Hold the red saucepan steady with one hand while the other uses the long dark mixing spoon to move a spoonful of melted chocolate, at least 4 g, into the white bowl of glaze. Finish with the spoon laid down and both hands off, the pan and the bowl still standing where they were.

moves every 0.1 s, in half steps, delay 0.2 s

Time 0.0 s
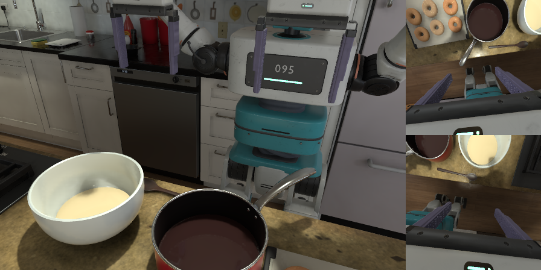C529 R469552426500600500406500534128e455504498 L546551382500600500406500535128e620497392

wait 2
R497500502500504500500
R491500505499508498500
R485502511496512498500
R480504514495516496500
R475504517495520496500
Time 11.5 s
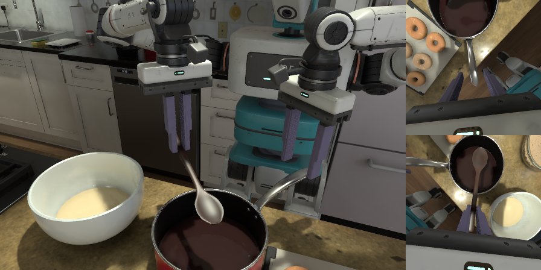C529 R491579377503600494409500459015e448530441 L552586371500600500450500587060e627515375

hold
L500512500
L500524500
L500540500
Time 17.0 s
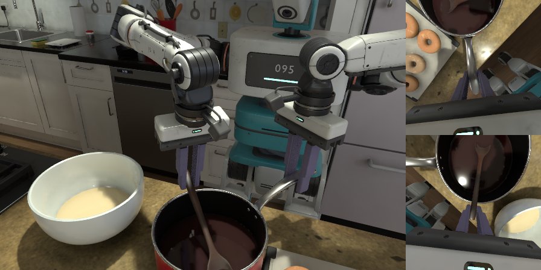C529 R496599373494599516407500463017e462528427 L552598371500600500450500587026e627520372

hold
hold
hold
R501498495
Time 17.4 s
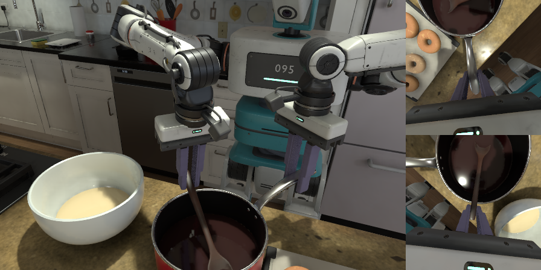C529 R496599373494599516407500463017e462528427 L552598371500600500450500587026e627520372

R503496489
R502494492494500497500
R501494497485500495500e478488526
R496494505476500491500
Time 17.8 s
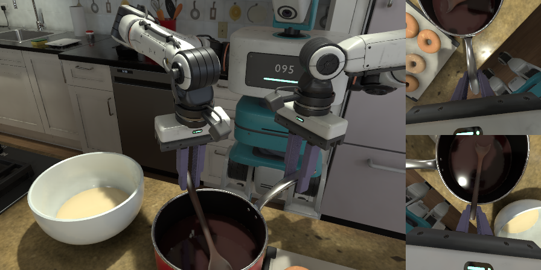C529 R496598372494599515407500463017e462528427 L552598371500600500450500587026e626520372

R494496513470500487500
R492502518467500487500
R492504518467500487500
R495506515467500487500
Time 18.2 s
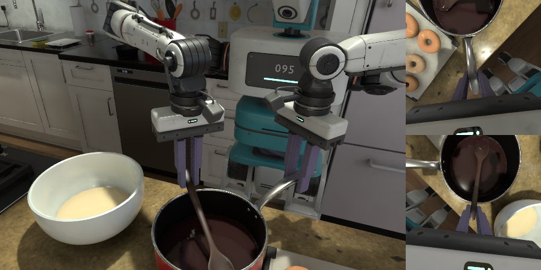C529 R495598373501600496407499463017e450527440 L552598371500600500450500587026e627520372

R497506511470500487500
R499506505481500490500
R499502503490500494500
hold
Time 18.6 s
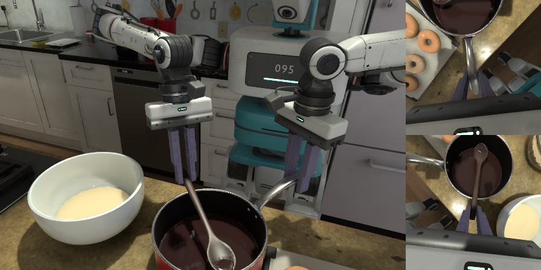C529 R494599377511595472407500463017e440532455 L552598371500600500450500587026e627520372

R500500500497500499500
hold
hold
hold
